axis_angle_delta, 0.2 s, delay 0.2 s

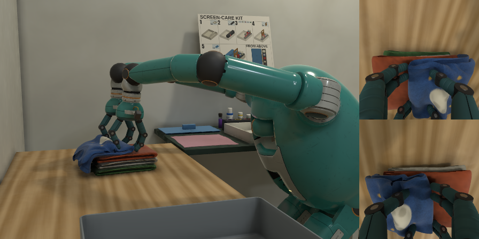R 631 -157 86, 9 6 -99, -99 -14 -9, 40, tips 0 -28 144, 12 30 146, -12 30 146. L 609 -50 86, 11 -4 -99, 98 14 10, 41, tips 0 29 145, 12 -30 147, -12 -29 146. Base. Camera 768 1223 357, -25 -96 -14, -97 26 0

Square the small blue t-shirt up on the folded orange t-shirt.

right position: -0.1 0.0 0.0; rotation: -0.18 0.97 -0.14 0.1; gripper: 2.9; thumb: 0.0 0.5 0.0; index: 0.0 -0.6 -0.1; middle: 0.0 -0.6 -0.1
left position: -0.1 0.0 0.0; gripper: 4.7; thumb: 0.0 0.4 0.1; index: 0.0 -0.1 0.0; middle: 0.0 -0.2 0.0
base: 0.0 0.0 0.0
